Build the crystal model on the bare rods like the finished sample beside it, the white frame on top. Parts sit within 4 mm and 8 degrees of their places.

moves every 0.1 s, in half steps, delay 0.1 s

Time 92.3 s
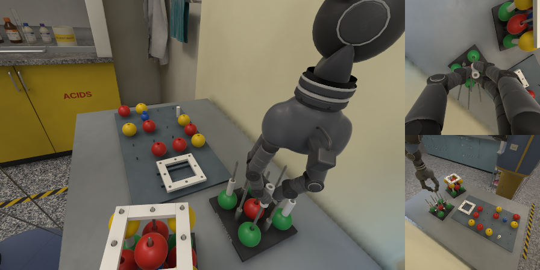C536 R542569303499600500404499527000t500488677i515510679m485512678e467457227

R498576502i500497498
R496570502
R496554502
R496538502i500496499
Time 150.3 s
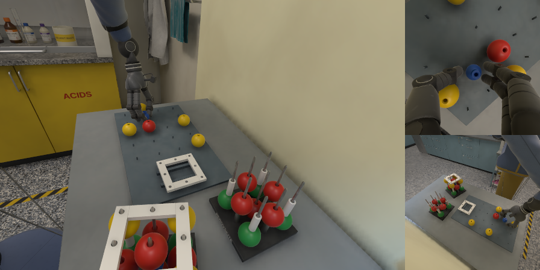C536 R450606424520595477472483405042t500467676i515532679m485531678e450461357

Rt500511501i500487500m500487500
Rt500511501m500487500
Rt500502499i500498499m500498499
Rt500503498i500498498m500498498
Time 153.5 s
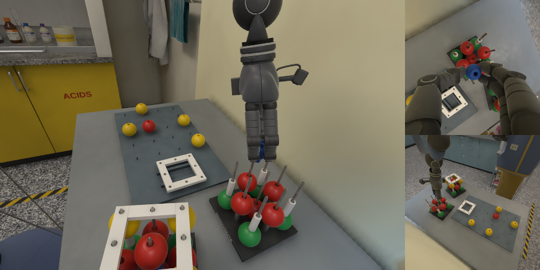C536 R542563325522595480483484403025t500476676i515523678m485523678e467438259

R517488481
R506492494
R500496498
hold
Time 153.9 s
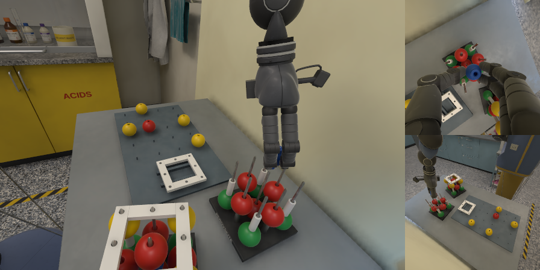C536 R546561321523595479484483403025t500476676i515523678m485523678e466438256

R498496500
hold
hold
hold
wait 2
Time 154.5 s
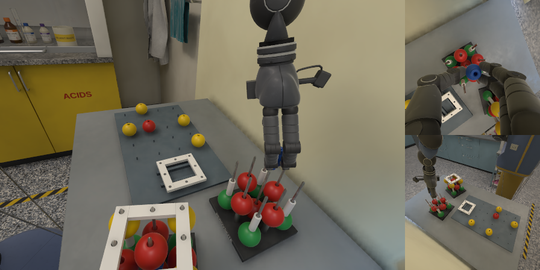C536 R546561320523595479484483403025t500476676i515523678m485523678e466438256

R496496504
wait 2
R496496500
hold
R496498500
R496506500502504500500
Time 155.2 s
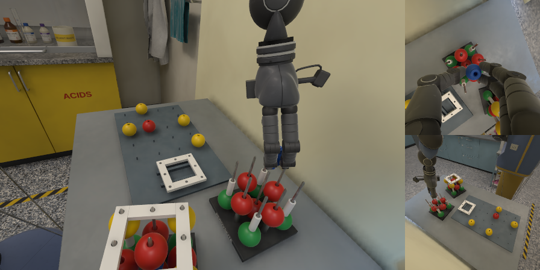C536 R546561321523595479484483403025t500476676i515523678m485523678e466438256

R496516500502506500500
R498522500
R498526500
R496538500
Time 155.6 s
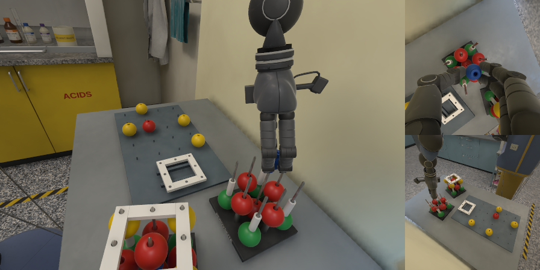C536 R546564321523595480481484403025t500476676i515523678m485523678e468441256

R496550500
R496558500
R496558500e525560492
R496548500e523560488
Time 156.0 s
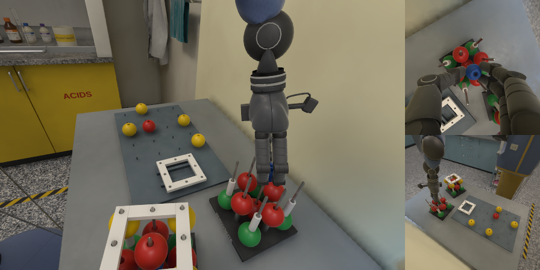C536 R546575320522595479481484403025t500476676i515523678m485523678e470446256

R498538500
R496518502
R496502502500500498500
hold
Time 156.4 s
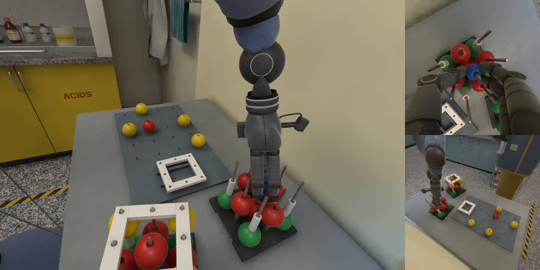C536 R546584320522595480481484403025t500476676i515523678m485523678e473454255

hold
Rt500506498i500494499m500495499
R498494500t500502500i500498500m500498500
Rt500499500i500501500m500501500
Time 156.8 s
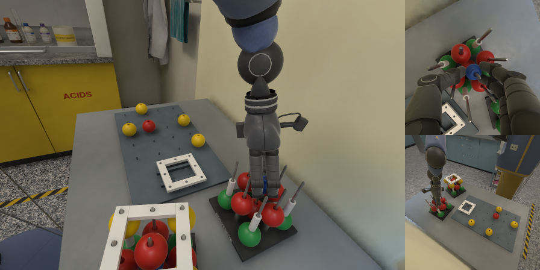C536 R546584320523595480481484403025t500476676i515523678m485523678e473454255

R496492502t500498500i500502500m500502500
Rt500497500i500503500m500503500
R496490502t500496500i500504500m500504500
R498472500t500493500i500507500m500508500
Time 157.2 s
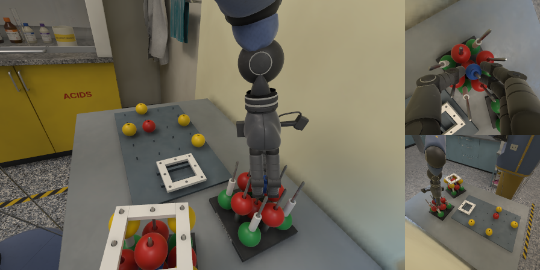C536 R546583320523595480481484403030t500473676i515525678m485525678e473454255

R496446502
R489418509t500496500i500505500
R477406520500500502500
R452424548502500504500e485462515
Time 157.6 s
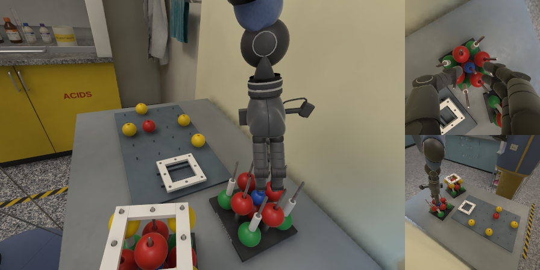C536 R545574321523595480481484403043t500466677i515532678m485532678e471449253

R425456572504500506500e492474529
R411480587505502508500e501490536
R407494590507502510500e505500538
R407500592507500510500
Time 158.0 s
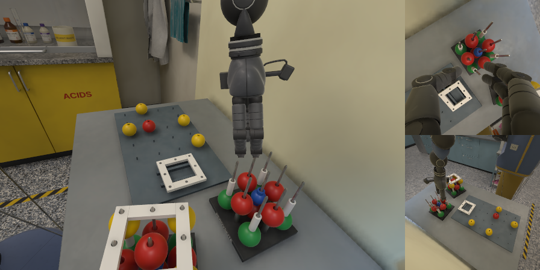C536 R532562334520596483481486403045t500466677i515533678m485533678e468442258

R405502592507500508500
R405504590507502508500
R405510592507502509500e508510550
R407520590507500509500
